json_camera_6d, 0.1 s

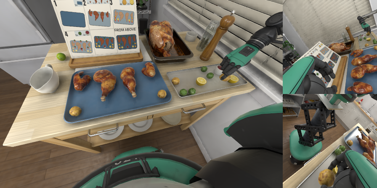R 413 -88 482, -2 57 82, -85 43 -31, 23, tips 15 20 124, 15 72 125, 6 43 67, -10 40 60, -21 40 54. L -455 -185 280, 40 44 80, -69 72 -5, 14, tips 15 -32 124, 24 -62 125, 6 -61 125, -10 -40 66, -22 -39 60. Base. Head -14 49. Camera 413, 2 -57 -82
{"right": {"position": [0.413, -0.088, 0.482], "rotation": [0.529, 0.704, -0.474, -0.848, 0.428, -0.312], "gripper": 0.023, "thumb": [0.015, 0.020, 0.124], "index": [0.015, 0.072, 0.125], "middle": [0.006, 0.043, 0.067], "ring": [-0.010, 0.040, 0.060], "little": [-0.021, 0.040, 0.054]}, "left": {"position": [-0.455, -0.185, 0.280], "rotation": [0.601, 0.536, -0.593, -0.690, 0.722, -0.048], "gripper": 0.014, "thumb": [0.015, -0.032, 0.124], "index": [0.024, -0.062, 0.125], "middle": [0.006, -0.061, 0.125], "ring": [-0.010, -0.040, 0.066], "little": [-0.022, -0.039, 0.060]}, "base": [0.000, 0.000, 0.000], "head": [-0.250, 0.864]}

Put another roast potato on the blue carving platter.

{"right": {"position": [0.413, -0.089, 0.482], "rotation": [0.529, 0.703, -0.475, -0.849, 0.427, -0.312], "gripper": 0.008, "thumb": [0.016, 0.036, 0.121], "index": [0.017, 0.055, 0.121], "middle": [0.006, 0.043, 0.066], "ring": [-0.010, 0.040, 0.058], "little": [-0.021, 0.041, 0.053]}, "left": {"position": [-0.455, -0.185, 0.280], "rotation": [0.601, 0.536, -0.593, -0.690, 0.722, -0.047], "gripper": 0.014, "thumb": [0.015, -0.032, 0.124], "index": [0.024, -0.061, 0.125], "middle": [0.006, -0.062, 0.125], "ring": [-0.010, -0.040, 0.066], "little": [-0.021, -0.039, 0.060]}, "base": [0.000, 0.000, -0.001], "head": [-0.250, 0.864]}
